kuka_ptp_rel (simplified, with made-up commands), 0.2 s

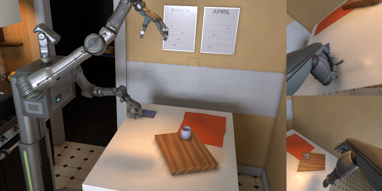R joints 123 6 31 13 -113 27, 708 56 1666, 0 0 -100, 100 0 0, 114, tips 18 -13 147, 25 124 148, 5 125 149, -15 125 145, -33 123 122. L joints -7 44 119 27 -72 30, 484 494 914, -1 0 -100, -98 -20 1, 0, tips 21 -44 128, 23 -63 130, 8 -52 80, -12 -48 72, -25 -48 65. Torso joints 869. Camera 1033 -1508 1992, -22 89 -39, 97 24 1

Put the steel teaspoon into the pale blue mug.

L: PTP_REL {A1 0.17, A2 0.48, A3 0.42, A4 0.33, A5 -0.44, A6 0.43}
L: GRIP(0.1)
L: SET_middle({middle_x 0.0, middle_y -1.0, middle_z -1.5})
L: SET_ring({ring_x 0.1, ring_y -0.2, ring_z -1.8})
L: SET_little({little_x -0.1, little_y -1.3, little_z -0.5})
